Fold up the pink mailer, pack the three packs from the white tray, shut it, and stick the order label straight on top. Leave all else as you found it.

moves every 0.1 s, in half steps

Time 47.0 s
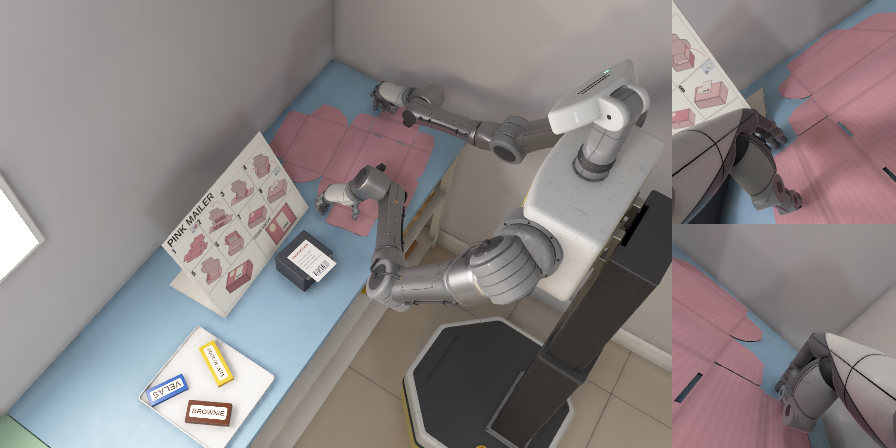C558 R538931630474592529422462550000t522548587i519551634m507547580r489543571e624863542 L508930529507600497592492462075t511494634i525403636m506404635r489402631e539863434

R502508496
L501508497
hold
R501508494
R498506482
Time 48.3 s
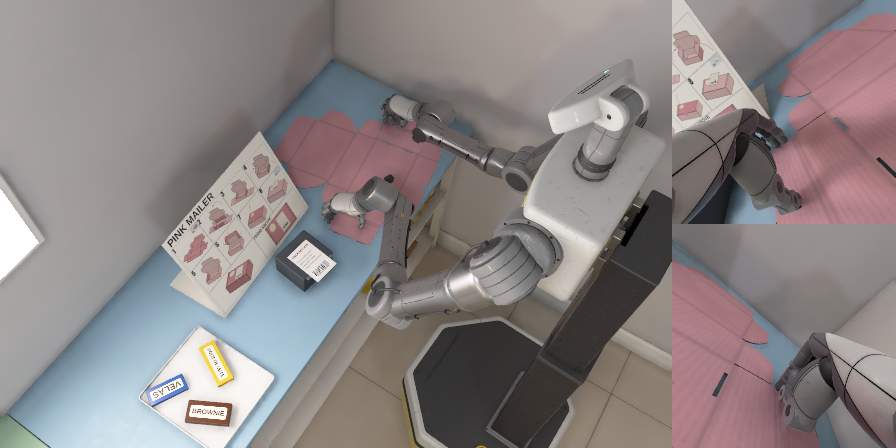C558 R546931616475592530425462553000t522548587i519553635m507547580r489543571e632873525 L513930521507600497590493457076t511494634i525403636m507402636r489402631e538866424

R535502455499506498500 L515502464498506497500i500501500
R537502454499508498500 L516504463498506497500m499502500
R537502454500508500500 L515504461499506498500m499502500
R537502454502506499500i501496499 L515504461499506498500
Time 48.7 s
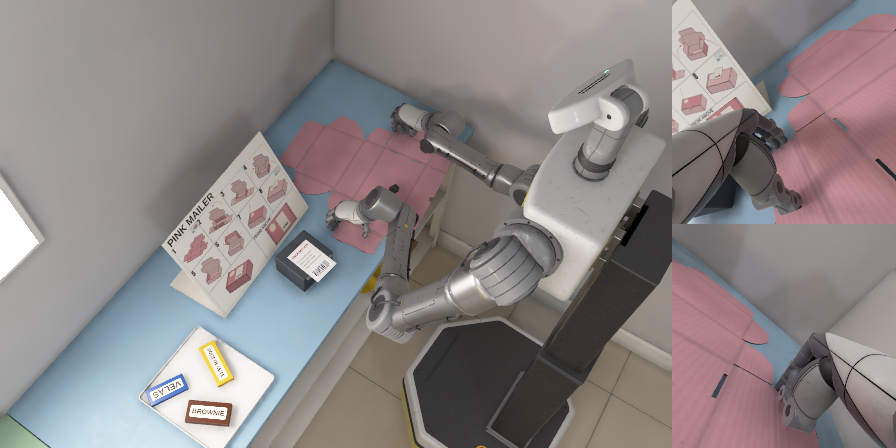C558 R553931607476592531427462557000t522548587i518552635m507547580r489543571e636877512 L516930514506600497588493454075t511495634i525403635m506403635r489402631e538868416

R538502456501506497500 L515502461499506498500
R538502456499508498500e526510452 L515502461499506498500e491500465
R538502456500508500500e534508457 L516502463498506497500
R538502456500506500500e536508460 L515502464498506497500
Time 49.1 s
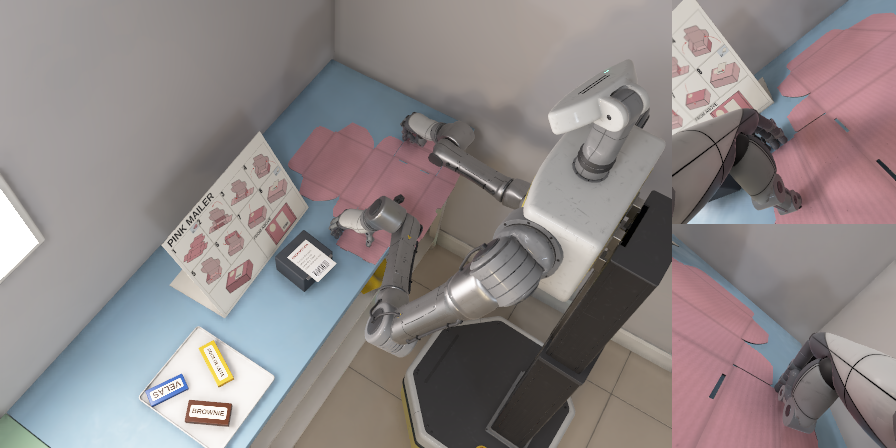C558 R561931598478592533430462560000t522547587i519550634m507547580r489543571e642879502 L519930507507600496586492450075t511495634i525403635m506403636r489402631e538868408

R535502455500506500500i500499500e533506459 L516502463499506498500
R535502455499506498500e533504459 L515504461499506498500
R535502458499506498500i499499500e533502462 L515502464499506498500m500501500
R530502473e530502480 L514502474
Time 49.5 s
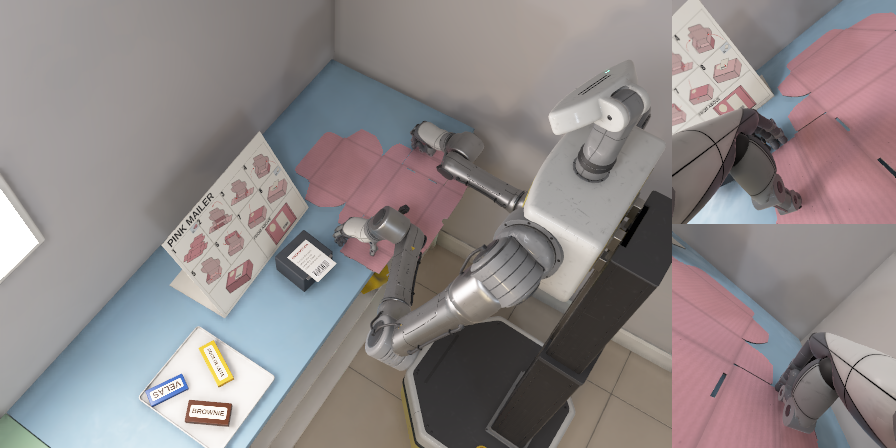C558 R568931590480592533432463563000t522548587i519552635m507547580r489543571e650880493 L522930500506600496584492446075t511495634i525403635m506404635r489402631e537869400

R521502489e527502497 L513502484
R513502498e516500506
hold
Ri499500500 Lm501501500
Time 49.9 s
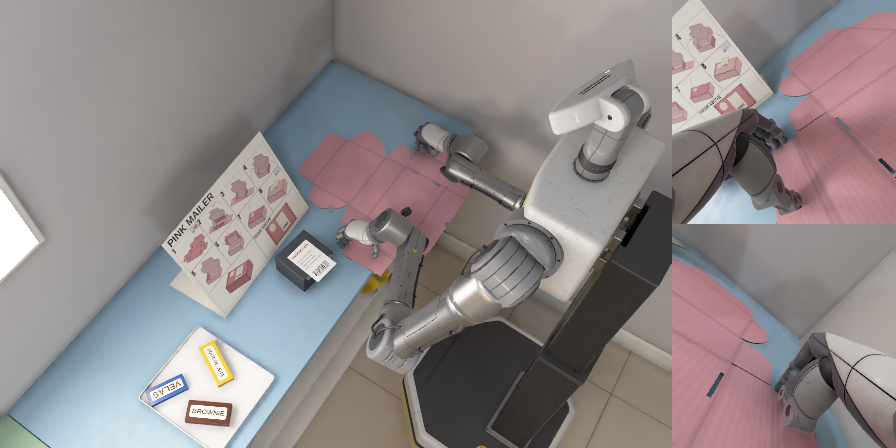C558 R569931589480592533432463563000t522547587i519550634m507547580r489543571e653881493 L523930499506600496584492446075t511495634i525403635m506404635r489402631e538869398

Ri499501500
R503494501 L503500498
R496456501493494497500e537500543 L506490494501506502500
R488414496488486496500e577496596 L511478488504510507500
R485392491484482494500i500502501e581486621 L522480483506520506500m500499500
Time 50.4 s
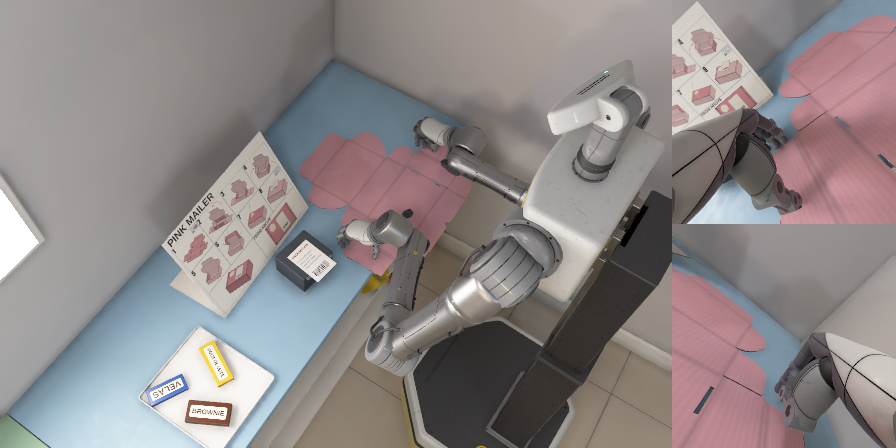C558 R568923589480594529429466561000t522547587i519549634m507547580r489543571e661880501 L524928498504600497582495443074t511495634i525404636m507404635r489402631e537868396

R484390487482482495500e552480616 L534492478505528504500
R477390486482482495500 L539502475505532504500
R469390485484482494500 L535508473505530504500
R461392485488484493500 L521514481504520502500
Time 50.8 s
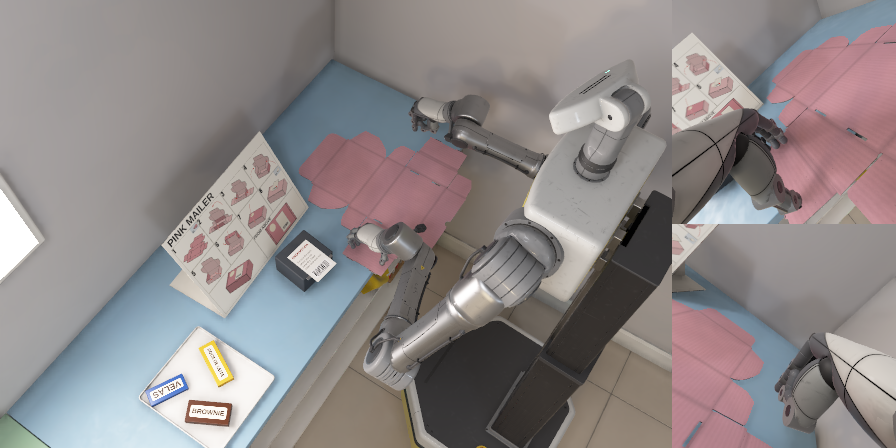C558 R564901586482597516421476556000t522547587i519551634m507547580r489543571e667877522 L531928493500600500568500427075t511495634i525404636m507403635r489402631e536867387

R456396483491484494500 L511518491
R450400482492484495500 L503518498500502500500
R445402481494486494500 L502516499
R441404479495488496500 L502512496502500503500
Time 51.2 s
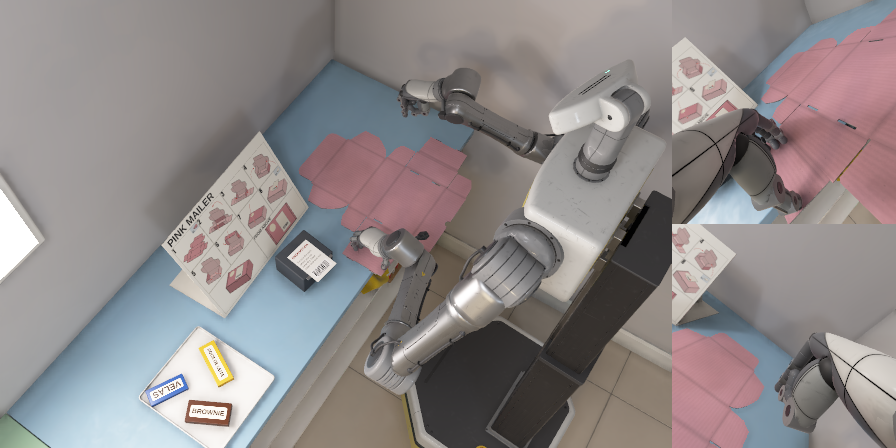C558 R554881583484598510414481548000t522547587i519551634m507547580r489543571e657872536 L532930493499600500565501424075t511496634i525404635m507404635r489402631e537867386

R435410478495488496500 L504512495505500508500i500499500m500499501
R429416475497488495500 L506510494511500517500
R423426474498488497500 L507508493517500522500m500498501
R414440470499488498500 L509508492518500524500t500498501e535514477
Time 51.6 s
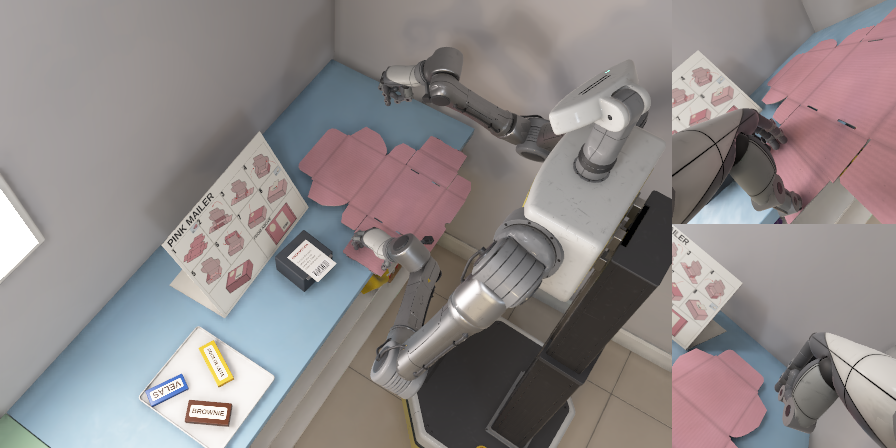C558 R539864578486599506410485541000t522547587i519551634m507547580r489543571e639866546 L532929492489599507564512424076t511496633i525403636m506405635r489402631e541869383

R407454467499488498500 L507508493518500524500e533512481
R401472465499490498500 L507508493519498526500e534512483
R398484464500492500500 L506508494517498527500t500498500e535512484
R398492464501492502500 L506510494517500527500m500497500
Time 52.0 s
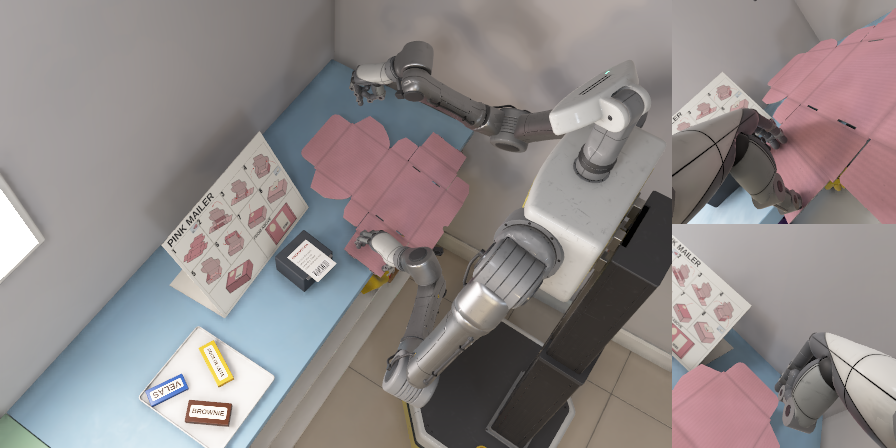C558 R519857571488599505407487534000t522547587i519551634m507547580r489543571e620859547 L533928492472594518561531427075t511495634i525403636m507404635r489402631e547871380

R404494467501492502500 L506510494519500526500t500497500i500502500m500499500
R440496477 L504508495518500524500t500492500i500505500m500502500
R477498491 L504508495518500524500t500493500
L505508497519500526500t500494500i500502500m500502500
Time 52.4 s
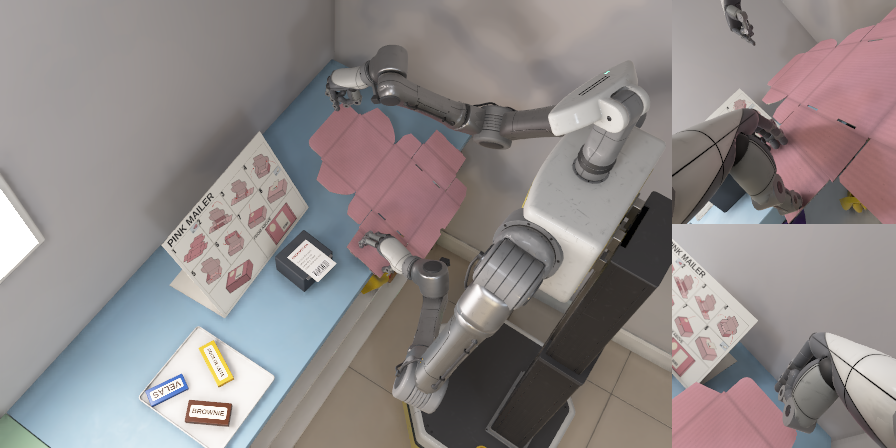C558 R505857566488599505406487531000t522547587i519551634m507547580r489543571e610854546 L535928491457586528554549432073t511494634i525407635m507404635r489402631e552872377

L503508498519500526500t500495500i500499500m500501500
L502508499516500521500t500497500
L498506501510500515500t500498500i500498500
L497506502505500508500
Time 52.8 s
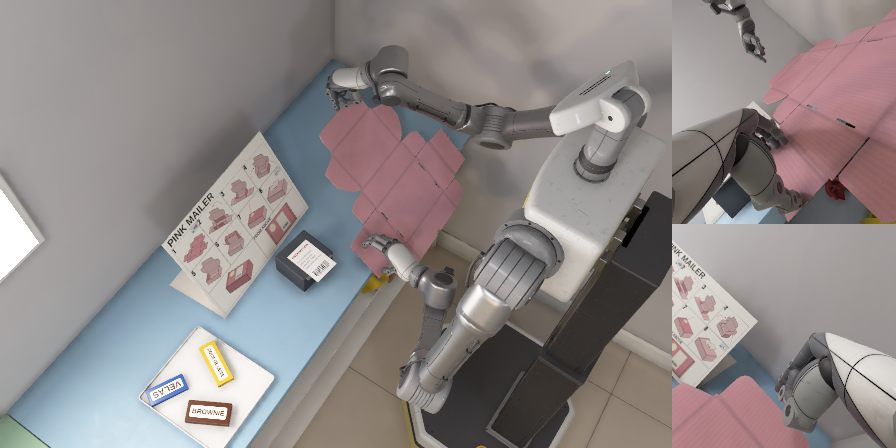C558 R506857566487599505406486531000t522547587i519551634m507547580r489543571e610855546 L536928490446576536546563437072t511494634i525406635m507404635r489402631e554873378

Lt500499500i500498500
Lm500499500
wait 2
Lt500500501
R501502502
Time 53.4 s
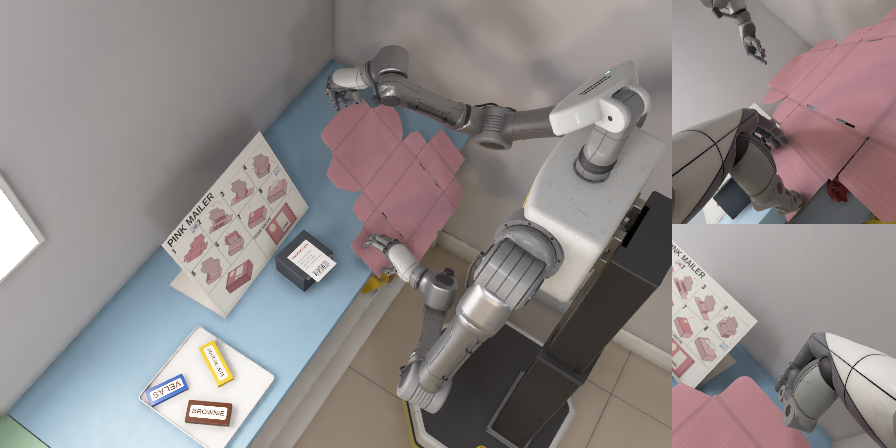C558 R506857566487599505406486531000t522547587i519551634m507547580r489543571e610855546 L536928490445575536545563437073t511494633i525406635m506404635r489402631e554873378

hold
hold
R501500502
Li500498500
hold
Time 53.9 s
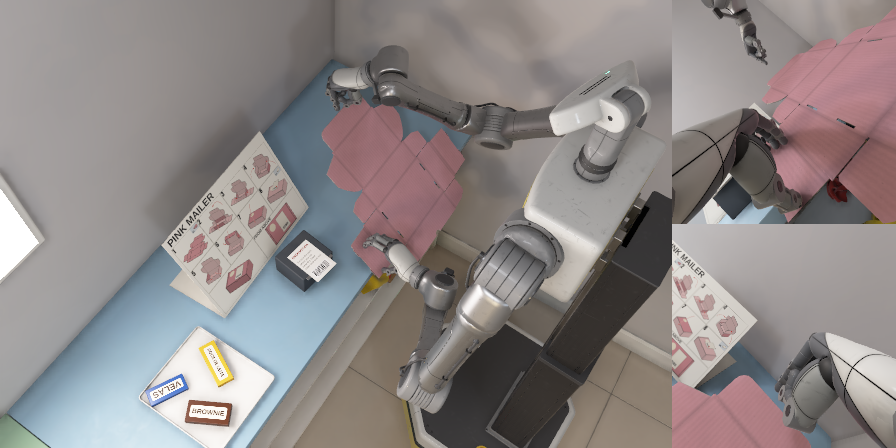C558 R506857566487599505406486531000t522547587i519551634m507547580r489543571e610855546 L536928490445575536545563437072t511494634i524406635m506404635r489402631e554873378

R489512505
R469534515
R457552521
R458558520
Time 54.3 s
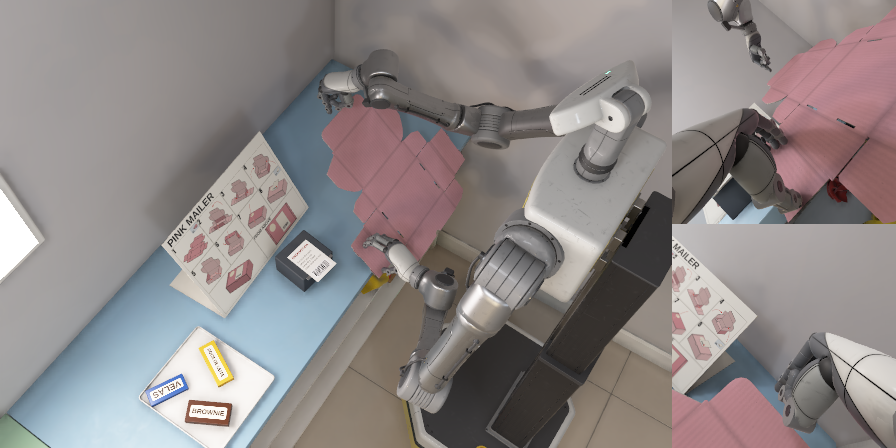C558 R499865569488599504406487531000t522548587i519551634m507547580r489543571e608854545 L536928490445575536545563437073t511494634i524406635m506404635r489402631e554873378

R473556513
R491548504
R502544496e516514495
R508542495e521512499
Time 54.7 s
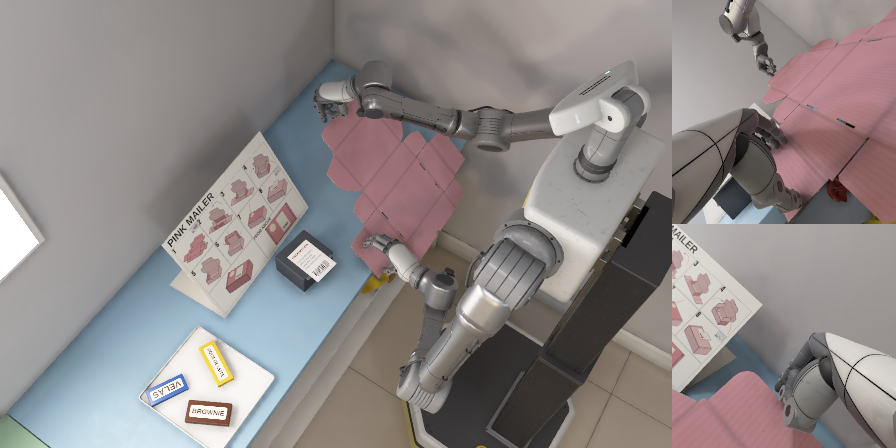C558 R497875570487599505406486531000t522547587i519551634m507547580r489543571e608855544 L536928490445575536545563437073t511494634i524406635m506404635r489402631e554873378

R513534494e521512499
R515516490
R518500488 L493506504502500499500
R517486489 L491506504498500494500
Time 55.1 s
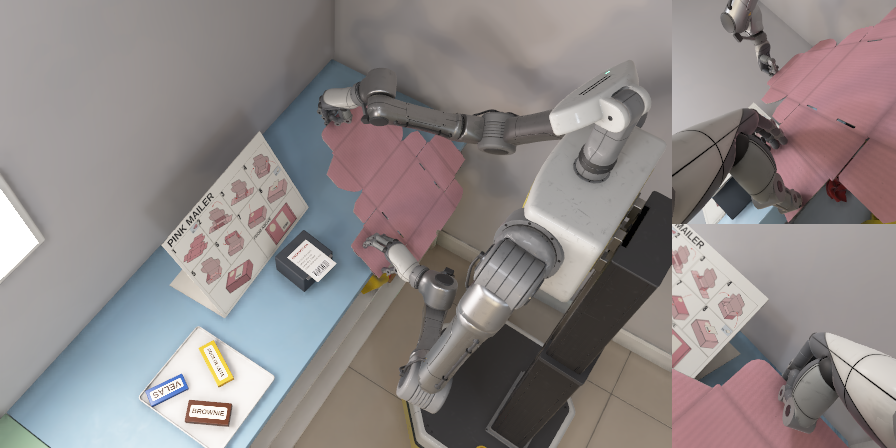C558 R500878568487599505406486531000t522547587i519551634m507547580r489543571e612858543 L536928490446576536545562436073t511494634i524406635m506404635r489402631e554873378

R515484490i500501500 L487506506494498487500
R513488491 L487508509489498483500e491498504
R514492493i499501500 L487508509487498480500e487498506
R513494494 L486510507485498477500
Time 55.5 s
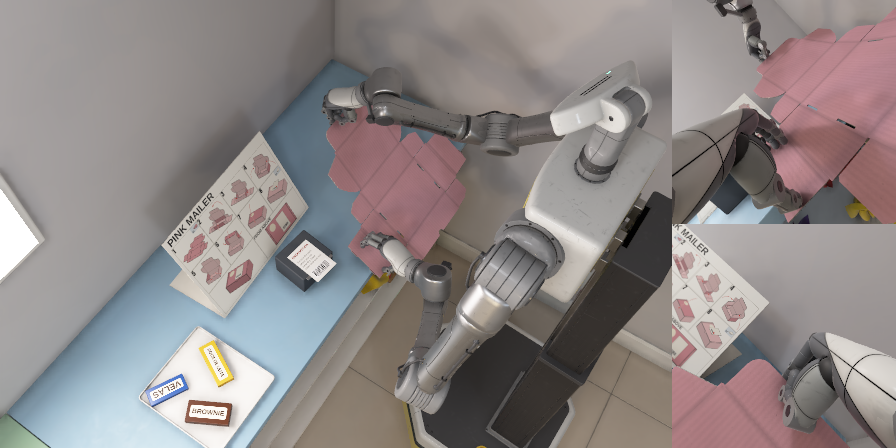C558 R503875566487599505406486531000t522547587i519550634m507547580r489543571e614859543 L535928491456585529553550432073t511494634i525406635m507404635r489402631e553872377

R513496491 L486510507486498475500
R517498489i499503501 L486512507485498477500
R520500487 L486512507485498477500
R520500487499500503500i499503501 L487514506484498475500
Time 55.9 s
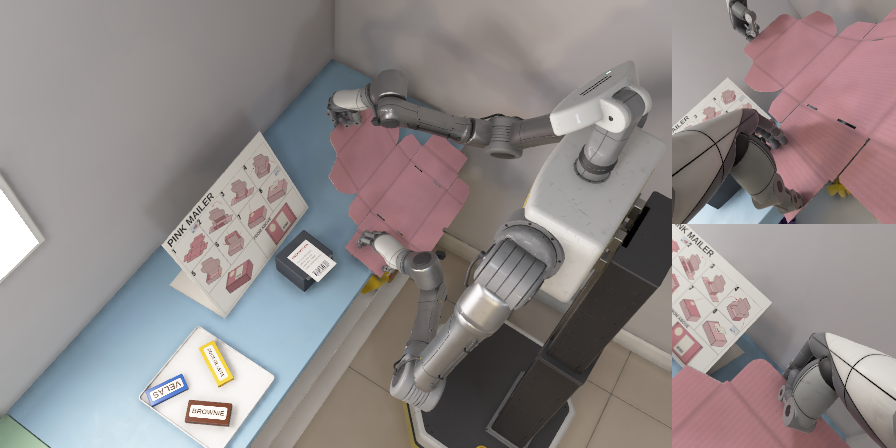C558 R507875564487599505406486531000t522547587i518553635m507547580r489543571e617861542 L534929491472594519560532427073t511495634i525406635m507404635r489402631e550872378

R522502486 L487514506484498475500
R523504485 L489516505484498475500e468492524
R525504484i500499499 L489516505483498478500e464490526
R527506483i500498499 L491518504483498478500
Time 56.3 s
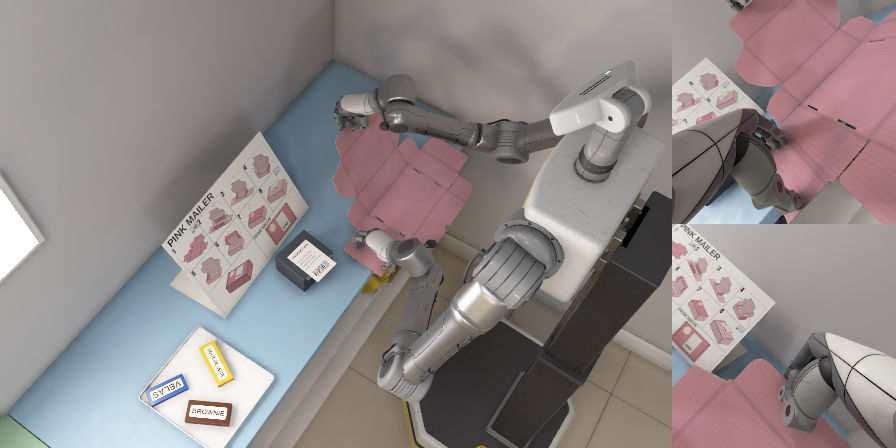C558 R511876560485599505406485531000t522548587i518554635m507547580r489543571e621864540 L533929492489599508564513424073t511495634i525407635m507405635r489402631e543870382

R525506484 L492518503484498479500
R520504487i500498499 L494518499488498482500
R528496481500500500500i500497499 L496516498492498488500
R546482468
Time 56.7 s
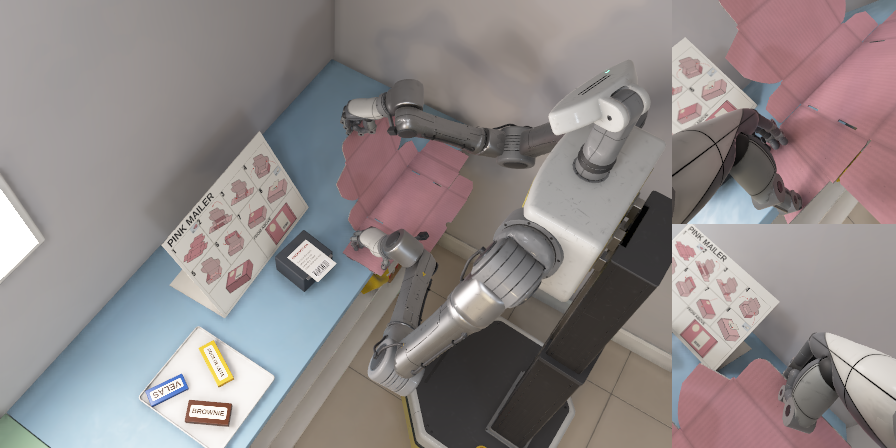C558 R517876557485599505406484531000t522548587i518553634m507547580r489543571e626866538 L532930493500600501565501424073t511495634i525407635m507405635r489402631e539868386

R563476457i500497500
R569476452500500500500
R568480454500500500500i500496499
R567486456500500500500i500498499 L501514497
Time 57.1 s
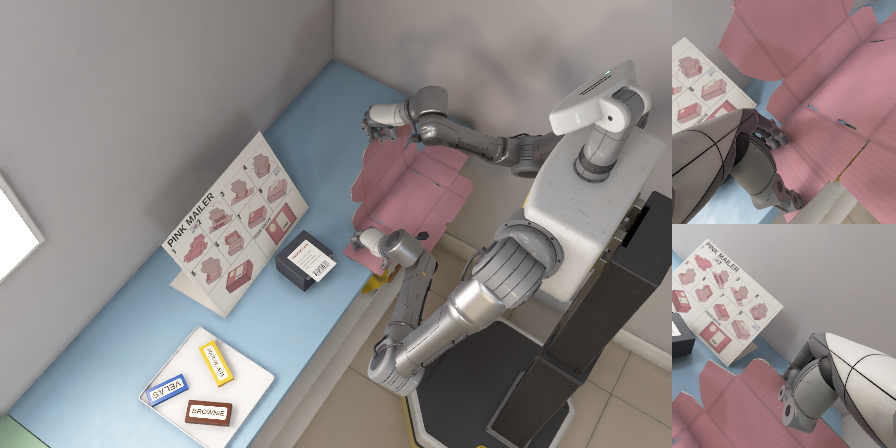C558 R531871547484599505407483531000t522548587i519551634m507547580r489543571e636871534 L532930493500600501565501424073t511495634i525407635m507404635r489402631e538868386

R567492456500500500500
R566498455
R566502455i500497499
R566508455i500498499
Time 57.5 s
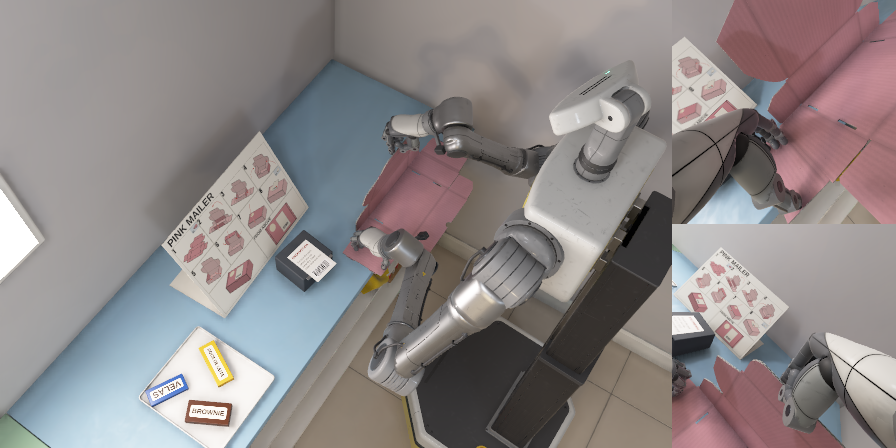C558 R545871538483598506407482532000t522548587i519551634m507547580r489543571e647875528 L532930493500600501565501424073t511495634i525407635m507404635r489402631e538868386

R565512457498500494500i500497499
R564518459497500492500i500497499
R561524458496500491500i500498499
R561528458496500491500
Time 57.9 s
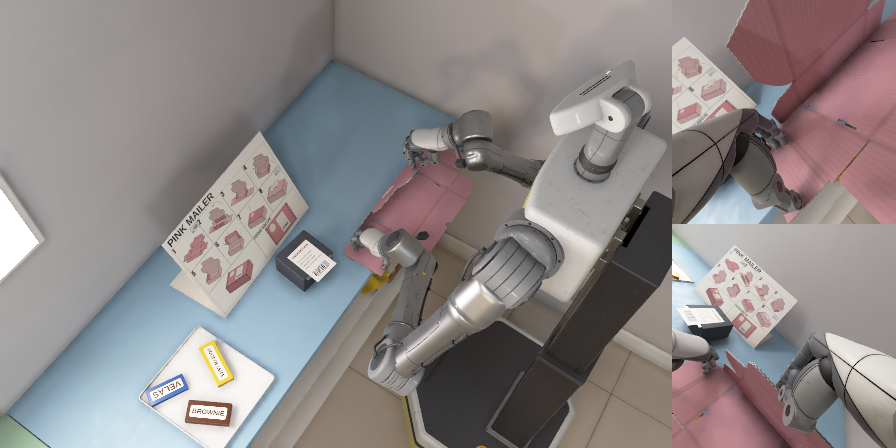C558 R558875529488599504406487532000t522548587i519549633m507547580r489543571e658878521 L532930493500600501565500424073t511495634i525407635m507404635r489402631e538868386

R559532459496500491500i500501500
R558538460496498491500i499502501e562500474
R554544462497498492500i499503501
R552546466497500492500
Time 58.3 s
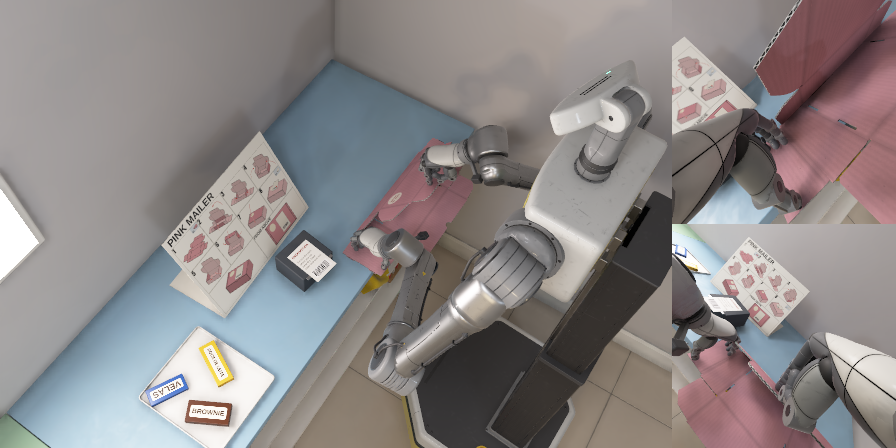C558 R570884521494600502405493532000t522548587i519552634m507547580r489543571e671878514 L532930493500600501565500424073t511495634i525407635m507404635r489402631e538868386

R550552467496500491500i500499499
R546556468496500491500i500501500
R537550473497500492500
R527536480
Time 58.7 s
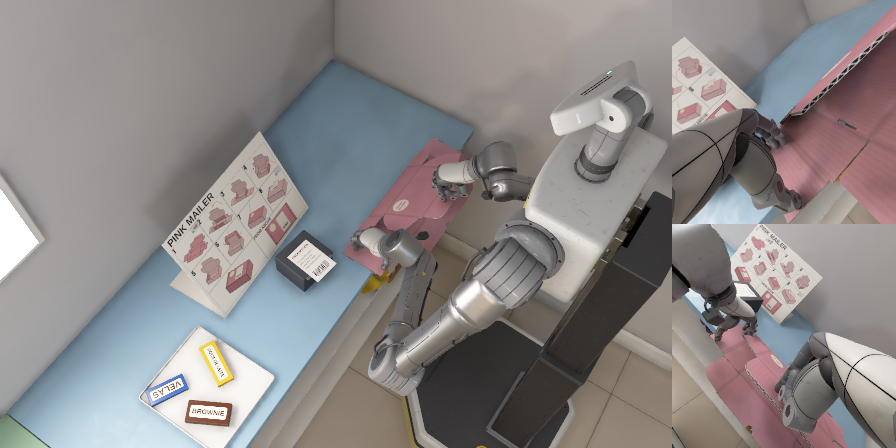C558 R579894515499600500405499532000t522547587i519550634m507547580r489543571e683876507 L532930493500600501565501424073t511495634i525407635m507404635r489402631e538868386

R515522490499500498500
R507510496
Ri499503501
hold
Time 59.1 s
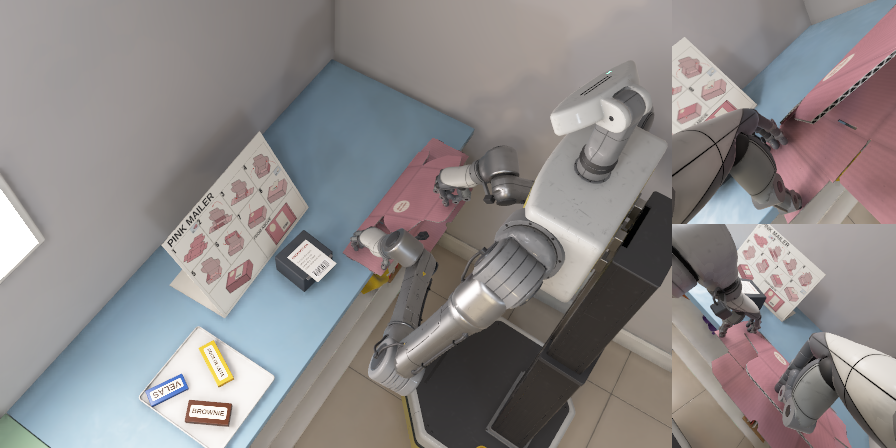C558 R580896514500600500405500532000t522547587i519550634m507547580r489543571e686876506 L532930493500600501565501424073t511495634i525407635m507404635r489402631e538868386

Ri499503501
R493486507i499503501
R476464518502500503500
R460446526503500508500
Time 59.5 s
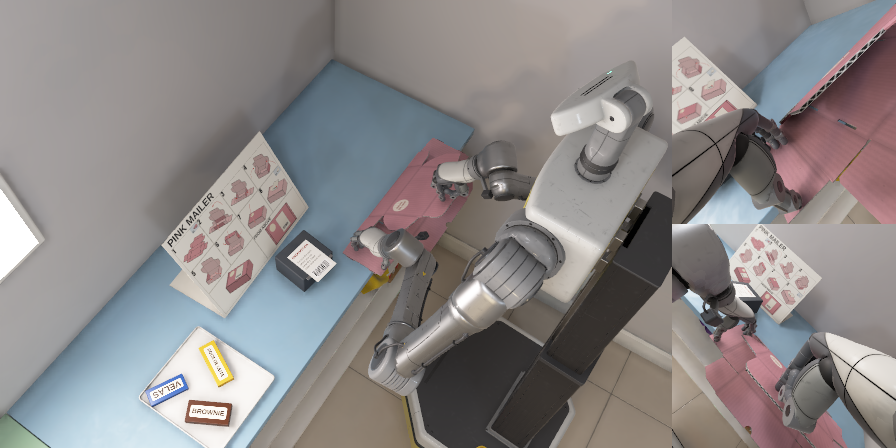C558 R577891517498600501405498532000t522547587i518553635m507547580r489543571e683876507 L532930493500600501565500424073t511495634i525406635m507404635r489402631e538868386

R453444531503500508500
R451446532503500508500
R448450534503500508500
R446454535503500508500
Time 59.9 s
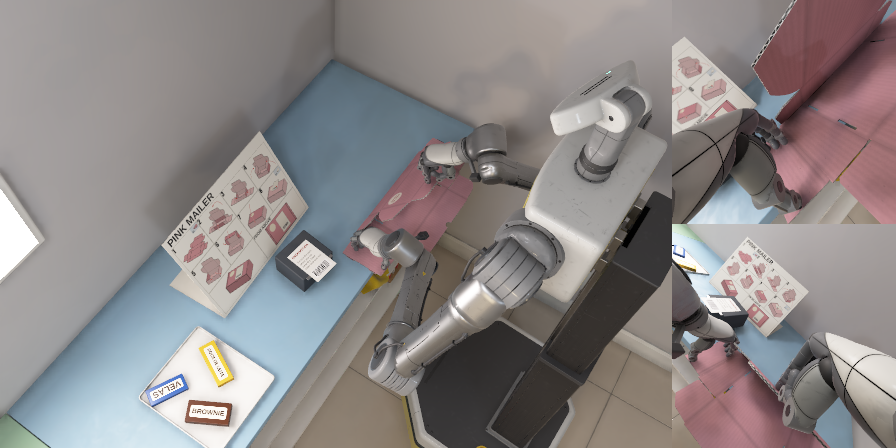C558 R566880524492600502406492532000t522548587i518554635m507547580r489543571e669878514 L532930493500600501565500424073t511495634i525407635m507404635r489402631e538868386

R446460538503500508500i500499499
R442464540503500508500
R441470541503500508500i500499500
R439474542503500508500i500499500e449490538
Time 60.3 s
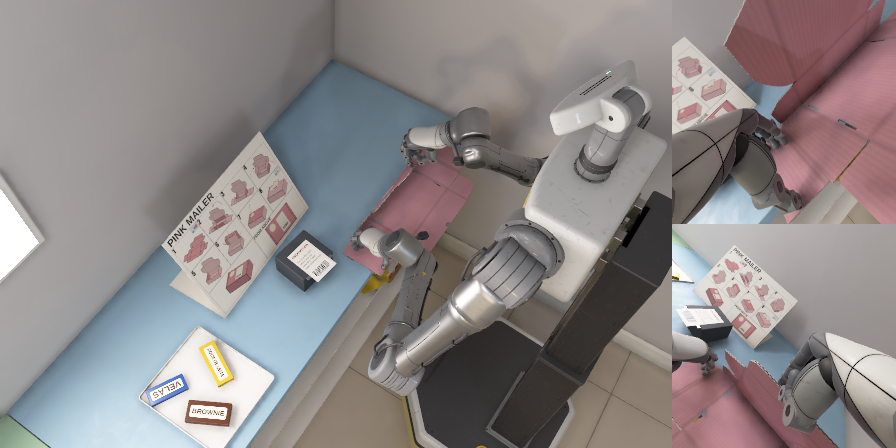C558 R554873532487599504406487531000t522548587i518553635m507547580r489543571e656877522 L532930493500600501565500424073t511495634i525407635m507404635r489402631e538868386

R439480542504500509500e453488538
R436486541
R436490544i500498500
R435494543
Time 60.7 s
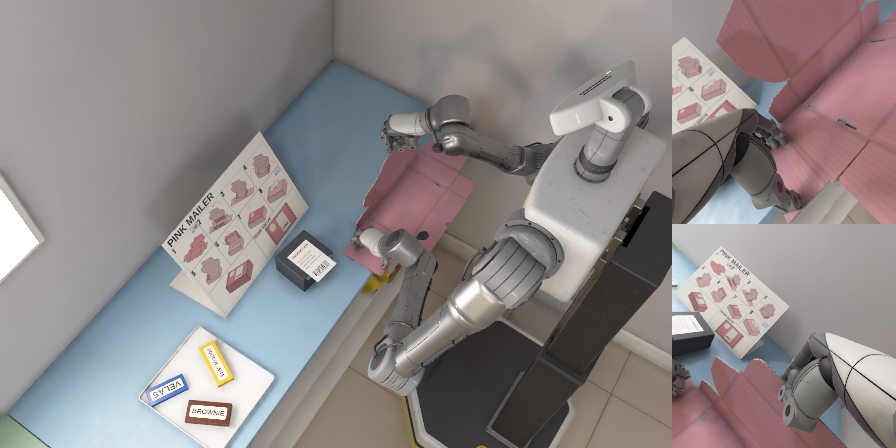C558 R540871541484599505406484531000t522548587i519552635m507547580r489543571e645874529 L532930493500600501565500424073t511495634i525407635m507404635r489402631e538868386

R434500545i500499500
R447480537500500500500i500501500
R469434522
R488424508
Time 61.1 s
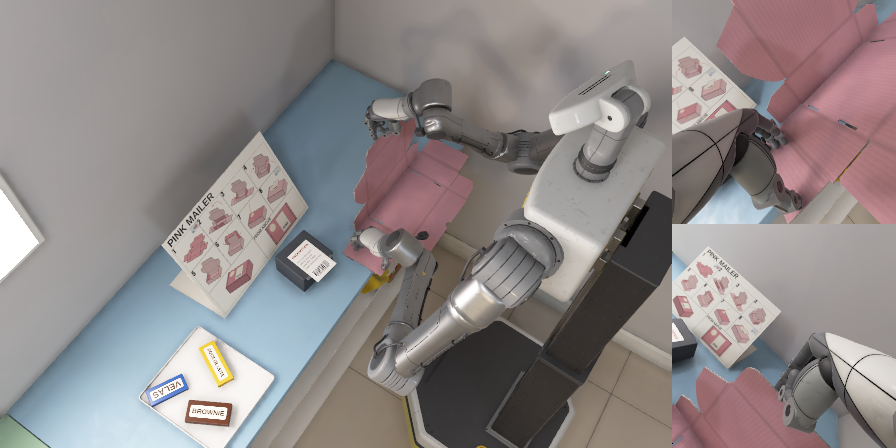C558 R531862548485599505406484531000t522548587i519551634m507547580r489543571e633870536 L532930493500600501565500424073t511495634i525407635m507404635r489402631e538868386

R498454501i500499500
Ri500498500
Ri500499500
Ri500501500
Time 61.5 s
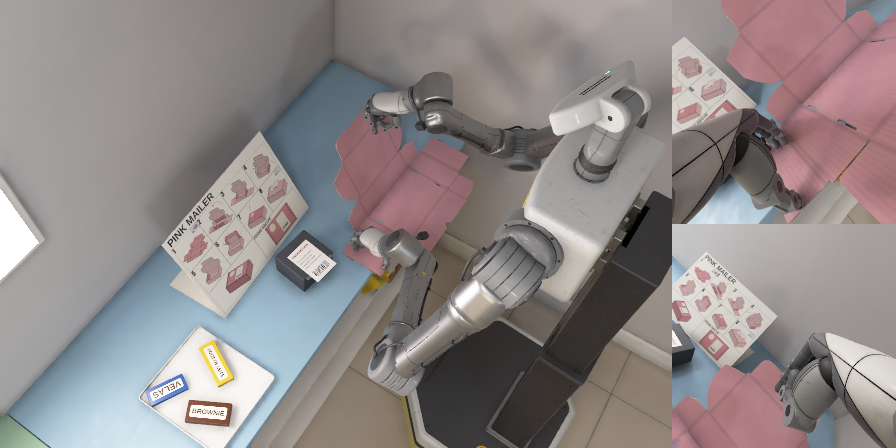C558 R531859548485599505406484531000t522548587i519551634m507547580r489543571e630868537 L532930493500600501565500424073t511495634i525407635m507404635r489402631e538868386

hold
hold
Rt500501502i499505502m500500501
Rt498499518i498520505m499501512r500499505
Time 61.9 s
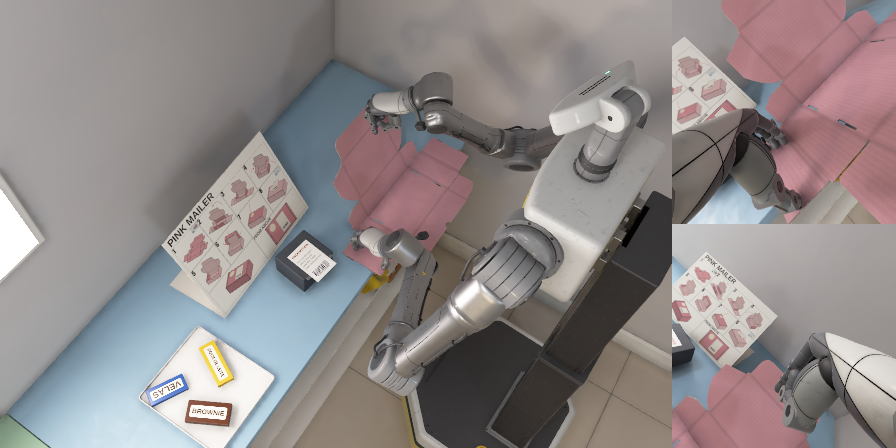C558 R531859548485599505406484531000t522548588i519552634m507547581r490543571e630868537 L532930493500600501565500424073t511495634i525407635m507404635r489402631e538868386

Rt493482541i500537506m498510534r499502528
Rt488452543i502549501m499540549r498524552
Rt489448527i505538498m500556541r496562552
Rt493461506i506529495m502547518r499561530
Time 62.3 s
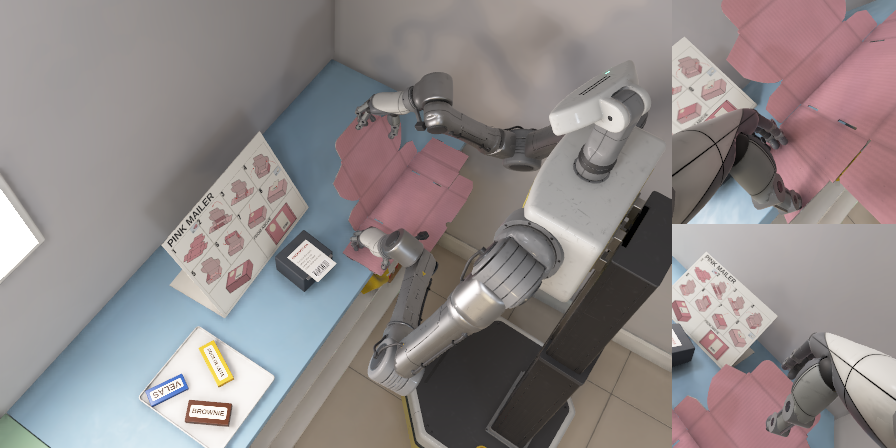C558 R531860548485599505406484531080t510500635i521600638m505592635r486583631e630868537 L532930493500600501565500424073t511495634i525407635m507404635r489402631e538868386

Rm502526502r502542507
Rt499494498m501514499r502519498
hold
Rr500504499
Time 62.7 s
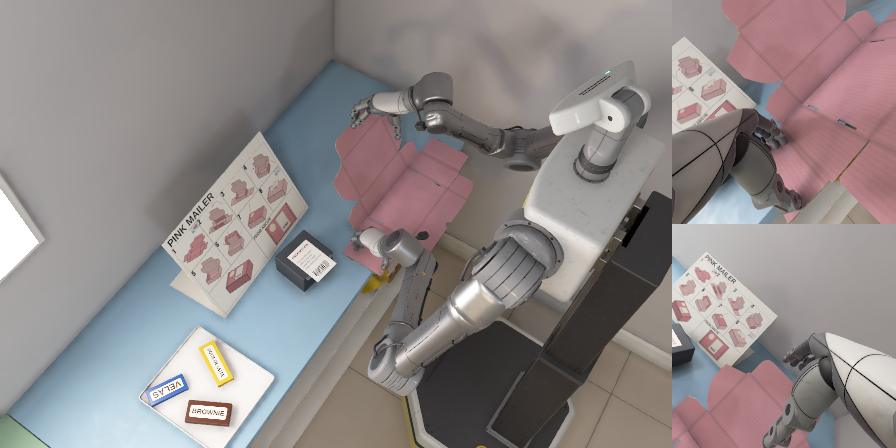C558 R531859548485599505406484531104t509490633i524609636m507612635r488613631e630868537 L532930493500600501565500424073t511495634i525407635m507404635r489402631e538868386

R521510496502502503500t501505501i501500500m500495501r500496500 L501500497498502501500t501487500i500505500m500506500r500510500
R561530491503506508500i501498500r500494500 L501474497498506501500t502471497i499514499m500511499
R593546489503508512500i500499500 L507454514500512500500t503457491i499524497m500516498
R607550488503510515500i500501499 L520448545500522500500t504458487i498527495m500518498r500505500e463482538
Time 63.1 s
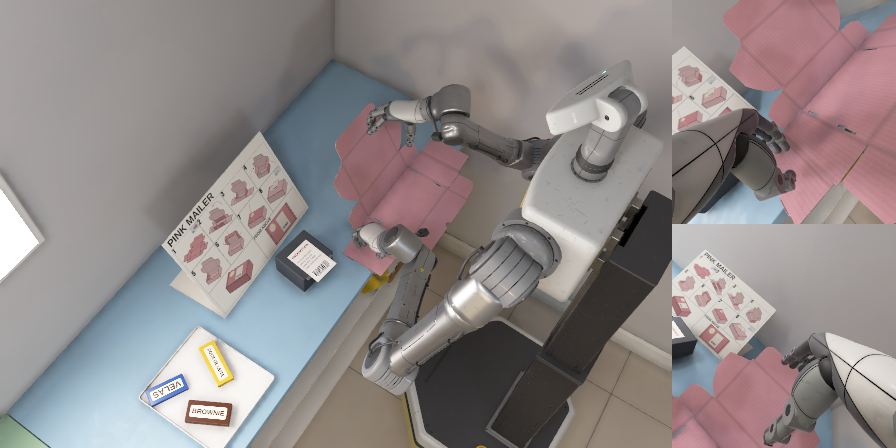C558 R543866547478597508409477535094t510495634i524604637m507607636r488607631e644873532 L533924495500600500560500420023t517460630i524425634m507418633r489412631e536867386

R607552488504510517500 L529462574500530500500t497514502i501496501m500501502r500504500e458482568
R602554488503510515500 L532474589500532500500e462482584
R589550490503508512500t500503500i500507498 L529486581500530500500
R551528493t500511502i500503500m500498500 L516492547
